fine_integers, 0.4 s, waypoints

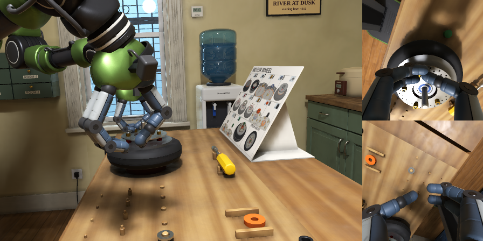R 444 -381 169, 0 0 -100, -85 -52 0, 16, tips 0 -17 130, 12 16 131, -12 16 131. L 419 29 107, 0 -1 -100, 92 39 0, 0, tips 0 7 126, 12 0 126, -12 -11 131. Base. Camera 486 -800 284, 7 98 -18, 100 -8 -4
44395,-38122,16919,27400,-15341,-23,1578,0,-1723,12964,1152,1559,13063,-1151,1571,13080,41869,2859,10686,17316,26157,-105,0,0,700,12637,1151,36,12619,-1151,-1138,13108,0,0,0

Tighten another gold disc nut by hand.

44455,-38171,16905,27400,-15341,-33,1650,0,-1670,12991,1152,1549,13070,-1151,1596,13094,42159,2877,10123,23855,20455,-6,0,0,-499,12037,1151,482,12306,-1151,717,11991,-6,-8,-2
